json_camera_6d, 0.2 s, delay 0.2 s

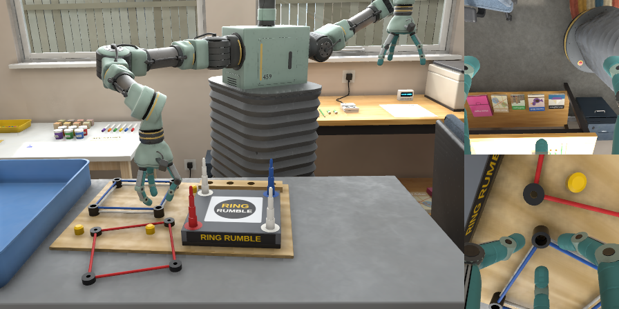R -193 106 1070, 2 94 34, -100 -1 8, 43, tips 0 -30 147, 25 15 147, -26 15 147. L 580 -332 1461, 2 94 34, -88 17 -43, 142, tips 0 82 147, 71 -41 147, -71 -41 147. Base. Camera 528, -2 -94 -34
{"right": {"position": [-0.193, 0.106, 1.070], "rotation": [-0.082, 0.345, -0.935, -0.996, -0.009, 0.085], "gripper": 0.043, "thumb": [0.000, -0.030, 0.147], "index": [0.025, 0.015, 0.147], "middle": [-0.026, 0.015, 0.147]}, "left": {"position": [0.580, -0.332, 1.461], "rotation": [0.465, 0.293, -0.835, -0.885, 0.173, -0.432], "gripper": 0.142, "thumb": [0.000, 0.082, 0.147], "index": [0.071, -0.041, 0.147], "middle": [-0.071, -0.041, 0.147]}, "base": [0.000, 0.000, 0.000]}

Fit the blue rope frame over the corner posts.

{"right": {"position": [-0.192, 0.134, 1.080], "rotation": [-0.082, 0.343, -0.936, -0.996, -0.007, 0.084], "gripper": 0.043, "thumb": [0.000, -0.030, 0.147], "index": [0.026, 0.015, 0.147], "middle": [-0.026, 0.015, 0.147]}, "left": {"position": [0.580, -0.332, 1.461], "rotation": [0.465, 0.295, -0.835, -0.885, 0.172, -0.432], "gripper": 0.142, "thumb": [0.000, 0.082, 0.147], "index": [0.071, -0.041, 0.147], "middle": [-0.071, -0.041, 0.147]}, "base": [0.000, 0.000, 0.000]}
